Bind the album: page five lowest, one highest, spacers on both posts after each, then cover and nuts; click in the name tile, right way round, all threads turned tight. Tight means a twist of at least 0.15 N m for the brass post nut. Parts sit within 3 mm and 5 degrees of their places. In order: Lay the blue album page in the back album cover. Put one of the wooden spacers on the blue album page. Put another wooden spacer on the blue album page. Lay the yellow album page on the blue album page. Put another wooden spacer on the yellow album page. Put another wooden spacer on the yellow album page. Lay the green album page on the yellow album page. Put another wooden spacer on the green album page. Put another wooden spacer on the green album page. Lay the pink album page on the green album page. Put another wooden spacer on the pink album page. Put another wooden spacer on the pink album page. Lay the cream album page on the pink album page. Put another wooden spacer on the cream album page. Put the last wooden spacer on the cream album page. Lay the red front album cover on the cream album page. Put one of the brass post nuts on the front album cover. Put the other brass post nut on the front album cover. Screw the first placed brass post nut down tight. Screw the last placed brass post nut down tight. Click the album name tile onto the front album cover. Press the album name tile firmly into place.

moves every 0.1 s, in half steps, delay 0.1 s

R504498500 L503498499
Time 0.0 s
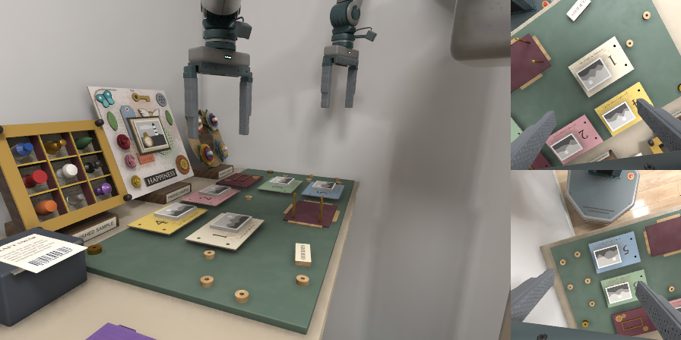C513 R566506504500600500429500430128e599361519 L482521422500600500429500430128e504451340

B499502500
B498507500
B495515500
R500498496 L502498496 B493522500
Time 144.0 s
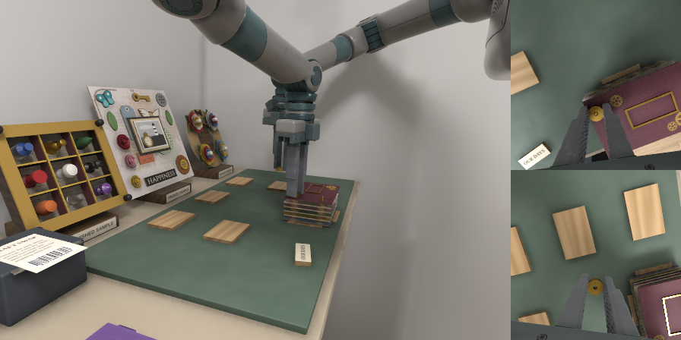C513 R522551480500600500573500431023e592448512 L526556429500600500567500574022e478457366

L504500497500654500500
L502500496500654500500e506474514
L502500496500638500512
L502500496500560500500
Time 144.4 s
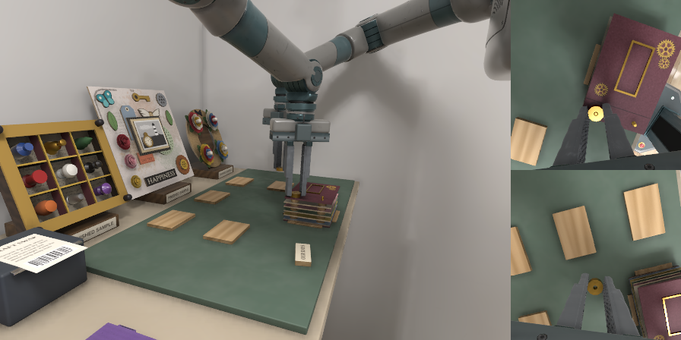C513 R522551480500600500573500431023e592448512 L526556429500600500600500500022e478453368

L500498496500470500500
L500496496500400500500e498520492
L500498496500366500500
L501498498500352500500e497526489
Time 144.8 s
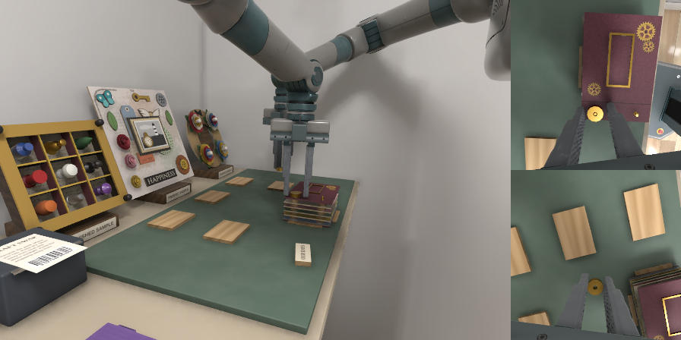C513 R522551480500600500573500431023e592448512 L526556429500600500600500492034e478453368

L501498498500348500500
L501498498500346500500
L502498496500346500500
L499498497500346500500
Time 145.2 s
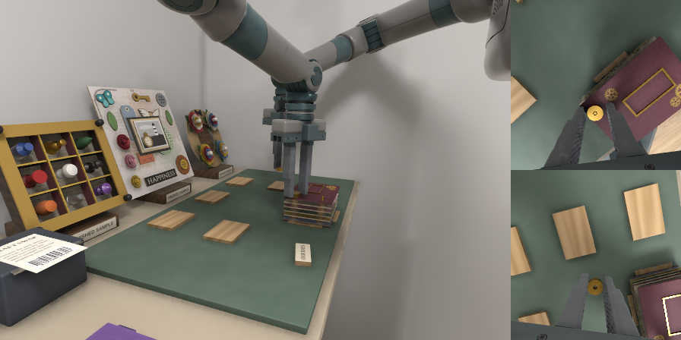C513 R522551480500600500573500431023e592448512 L526556429500600500574500567034e478457366

L499498497500348500500e499532486
L499500497499348502500
L502498496499348502500
L502500496499346502500
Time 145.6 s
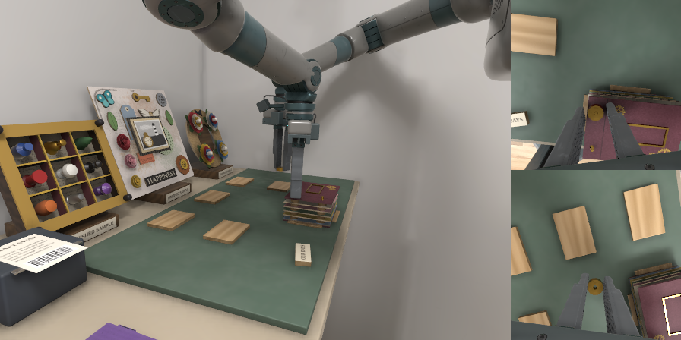C513 R522551480500600500573500431023e592448512 L526556429501600500511500599034e477463364

L501498498502346501500
L500498496500346500500e504542484
L499498497500346500500
L500498496500346500500
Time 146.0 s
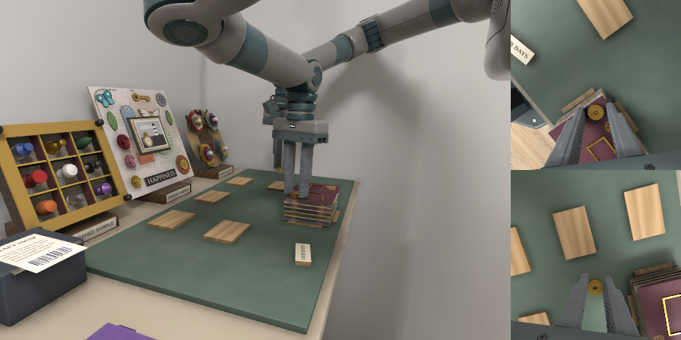C513 R522551480500600500573500431023e592448512 L526556429500600500433500575034e478469362

L502500496499346502500
L501498498499348502500e511544488
L501498498500348500500
L501498498500348500500
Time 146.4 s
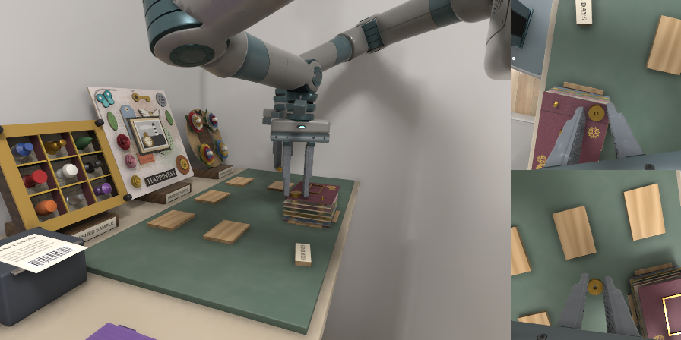C513 R522551480500600500573500431023e592448512 L526556429500600500401500490034e479476359

L500500496500346500500
L500500496500346500500e518550487
L500500496500354500500
L501498498502392501500
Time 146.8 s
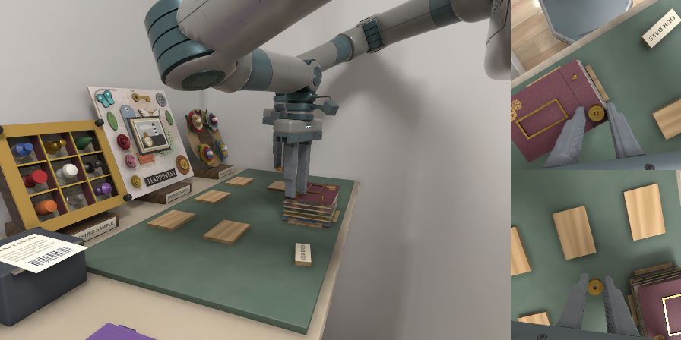C513 R522551480500600500573500431023e592448512 L526556429500600500441500419034e482485357

hold
hold
hold
L499498497500498500500
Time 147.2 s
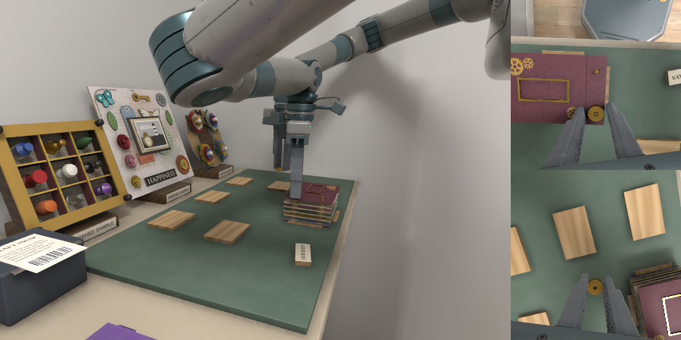C513 R522551480500600500573500431023e592448512 L526556429500600500483500401034e483489355

hold
L499498497500508500480
L501498498500546500500
L502498496500592500500
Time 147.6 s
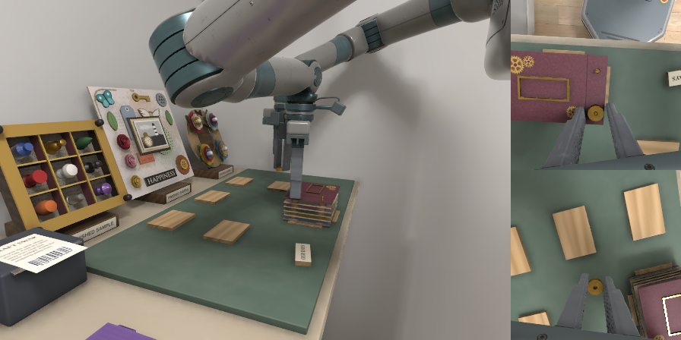C513 R522551480500600500573500431023e592448512 L526556429500600500483500401032e483489355

L502498496500626500500e483452516
L502498496500644500500
L501498498500650500500
L501498498500652500500
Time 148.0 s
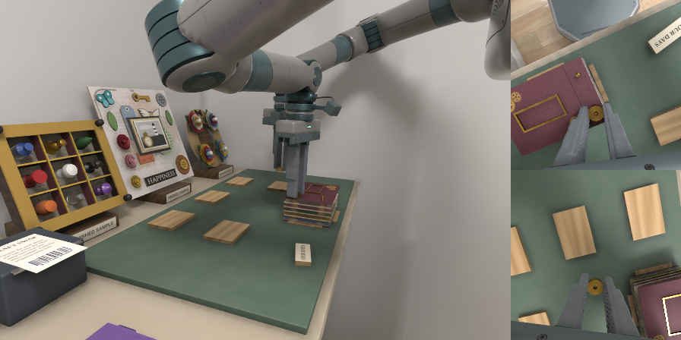C513 R522551480500600500573500431023e592448512 L526556429500600500433500426022e481483357

L501498498500652500500e488448518
L501498498500654500500
L501498498500654500500
L501498498500654500500
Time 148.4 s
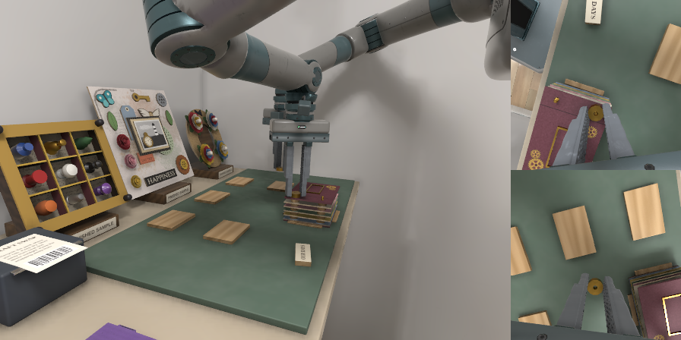C513 R522551480500600500573500431023e592448512 L526556429500600499400500500022e479475360

L502498496500654500500e493452517
L502498496501654498500
L502498496501652498500
L504498497501650498500
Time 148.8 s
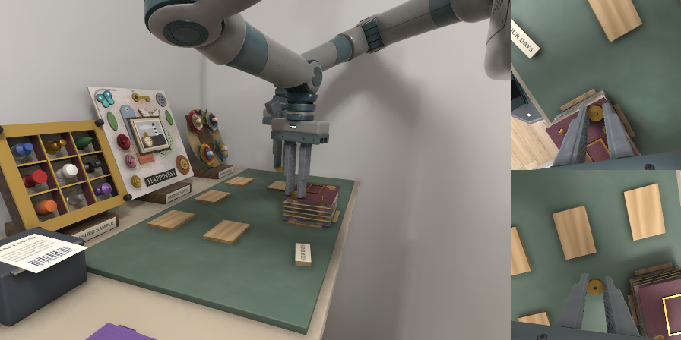C513 R522551480500600500573500431023e592448512 L526556429500600500433500574022e478468362

L504498497500632500500
L504498497500614500500
L504498497500598500500e501472512
L504498497500590500500
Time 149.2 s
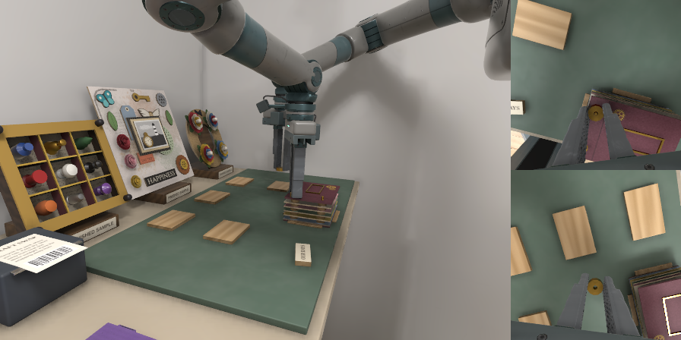C513 R522551480500600500573500431023e592448512 L526556429500600500501500600022e478463364

L504498497500586500500
L502498496500586500500
L502498496501584498500
L502498496501586498500
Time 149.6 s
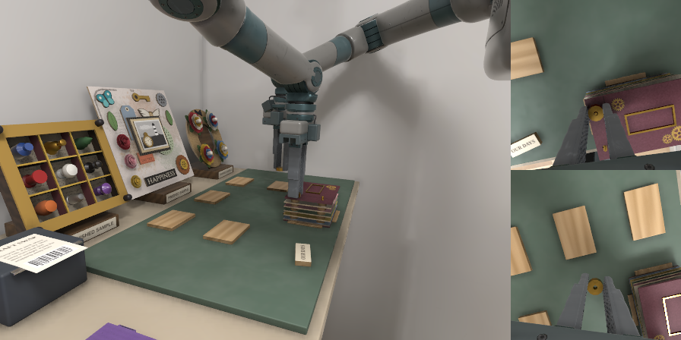C513 R522551480500600500573500431023e592448512 L526556429500600500543500590022e478459366

L502498496500586500500
L504498497500582500500
L504498497500568500500
L504498497500552500500
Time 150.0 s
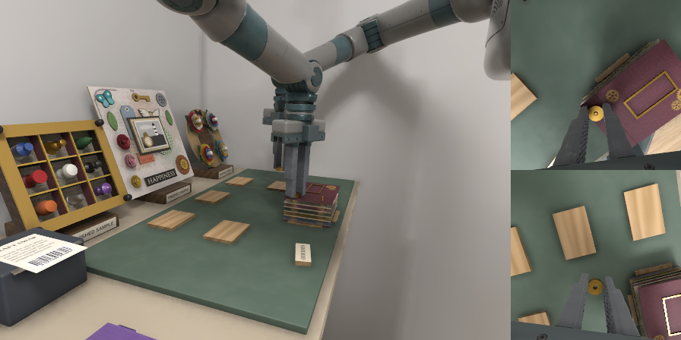C513 R522551480500600500573500431023e592448512 L526556429500600500579500562022e478456367

L502498496500540500500
L501498498500496500500
hold
hold
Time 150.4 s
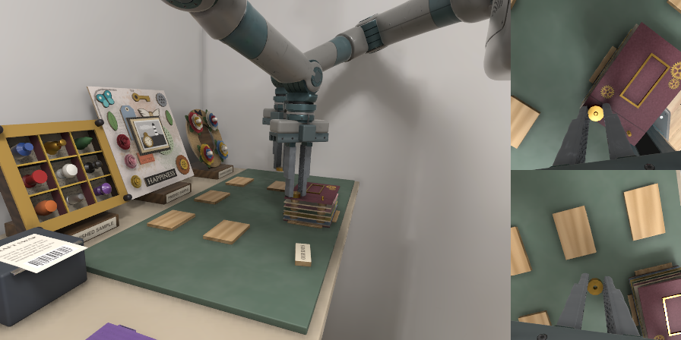C513 R522551480500600500573500431023e592448512 L526556429500600500592500538022e478455367

hold
L502498496
L502498496500496500512
hold
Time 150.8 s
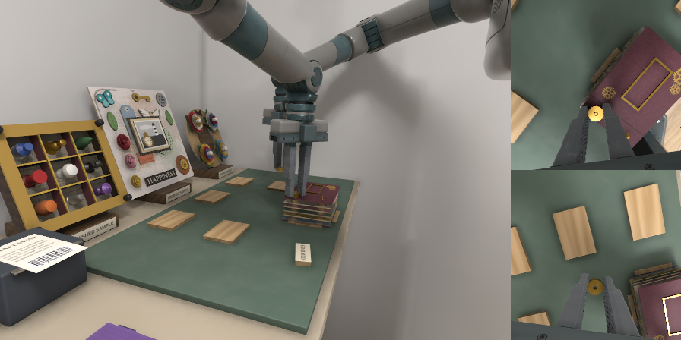C513 R522551480500600500573500431023e592448512 L526556429500600500590500544022e478456367

hold
hold
L498484495
L498472492500496500500
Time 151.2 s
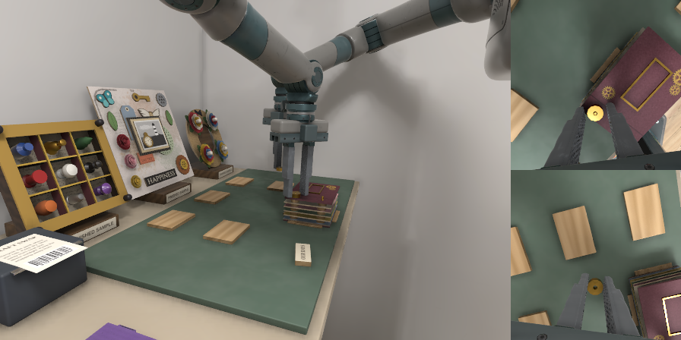C513 R522551480500600500573500431023e592448512 L526556429500600500589501545034e478456367

L493462478502472501500
R502496496 L488462464500444500507
R504486493 L480470448500418500500
R507478483500496500500 L477480440500402500500e467498444
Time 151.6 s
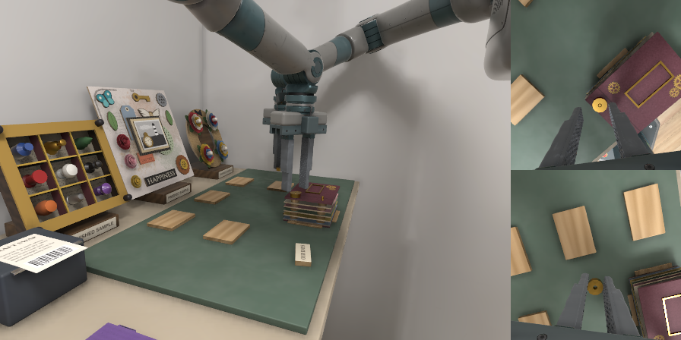C513 R522551480500600500573500431023e592448512 L525551426499600500580500560041e476454364

R514476460500472500500 L476490435500396500500
R524482434500444500500 L476496435500392500500
R532490415500418500500 L476502435500390500500
R535496405500404500500e470496488 L476506435500390500500
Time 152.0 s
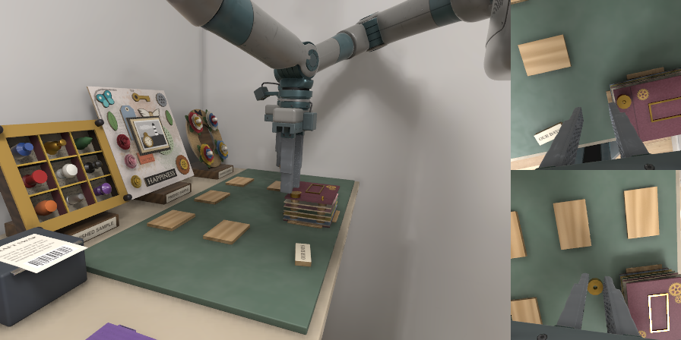C513 R524549475499600500580500440023e592446512 L521549417500600500542500591041e471454355

R537498404500396500500e465494486 L476508435500390500500
R537500404501392498500e458494485 L476510435500390500500
R537502404500390500500e457494484 L476512435500390500500
R538504403500390500500 L476514435500390500500
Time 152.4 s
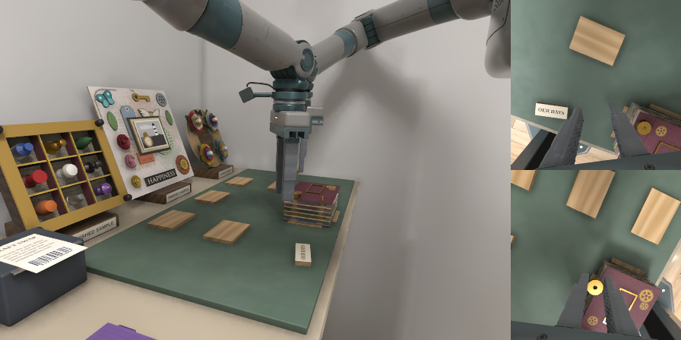C513 R530549459500600500600500498023e588445511 L517551406500600500476500597041e467458344

R538504403498390499500 L475512437500390500500
R538504403501390498500 L478514436500390500500
R537506404501390498500 L477516438500388500500e491536418
R537506404500390500500 L477520438500392500500
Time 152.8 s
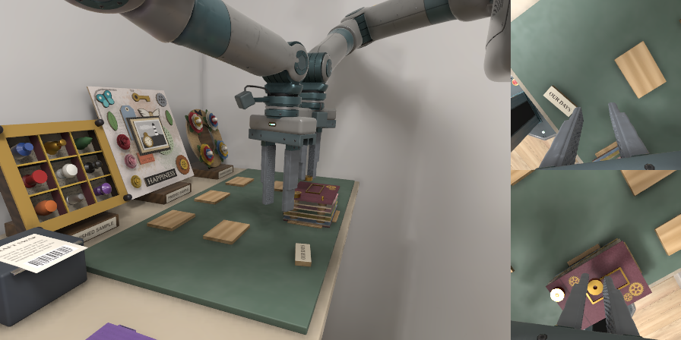C513 R535549446500600500587500549023e580445507 L513552398500600500430500572041e464465331

R537508404498390499500 L479518446500402500500
R537510409500394500500 L484518453500418500500
R533510422500410500500 L489512469500444500500
R526510439500430500500e442496460
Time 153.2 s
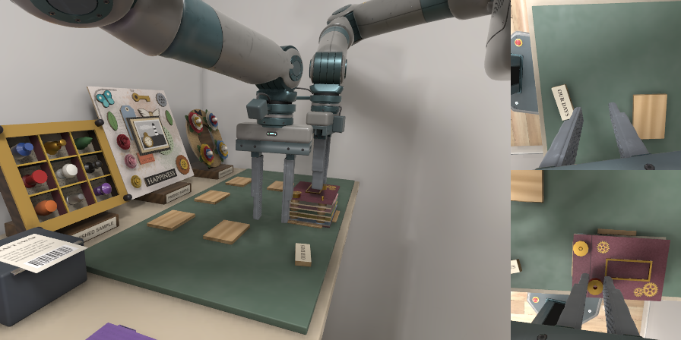C513 R540551431500600500544500590023e569445501 L510556389500600500403500525041e464471320

R516506461498456499500e464496474
hold
L503498499
hold
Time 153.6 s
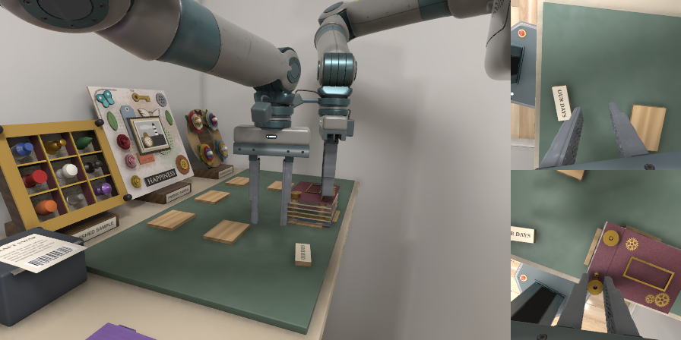C513 R543552423500600500514500599023e561445496 L509557387500600501401500512041e464473317

hold
hold
R501498498502500501500
hold
L502498501
